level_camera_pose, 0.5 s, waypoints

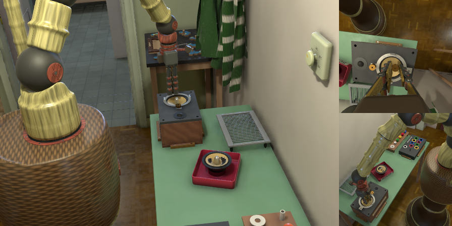R -48 777 1545, 0 100 -1, -24 1 97, 21. Base. Camera 956, -4 50 86, 100 7 0
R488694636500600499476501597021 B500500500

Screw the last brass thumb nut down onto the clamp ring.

R492697650500600500445500584017
